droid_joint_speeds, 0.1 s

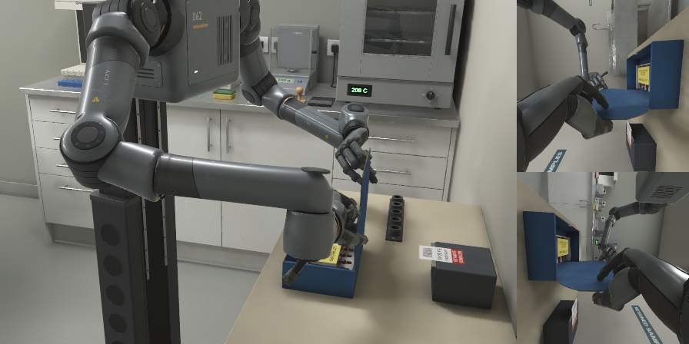R joints 16 51 -22 89 131 -72 -145, 520 -162 164, 49 71 -51, -66 68 31, 13, tips 17 26 124, 25 66 125, 6 44 75, -13 40 67. L joints -10 40 -19 102 -63 47 30, 465 111 166, 73 -46 -51, 36 88 -30, 11, tips 17 -27 123, 25 -66 125, 6 -44 75, -13 -40 67. Torso joints 849. Base. Camera 757 -1067 613, -41 85 -35, 90 44 1

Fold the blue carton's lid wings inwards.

[-0.23, 0.13, 0.02, 0.25, 0.11, 0.31, -0.08, 0.93, 0.000, 0.000, 0.000, -0.002, -0.018, 0.000, 0.000, 0.000, 0.000, 0.000, 0.000, 0.000, -0.18, -0.03, -0.01, 0.19, -0.15, -0.29, 0.04, 0.92, 0.000, 0.000, 0.000, -0.001, 0.015, 0.000, 0.000, 0.000, 0.000, 0.000, 0.000, 0.000, 0.004, 0.000, 0.000, 0.00]
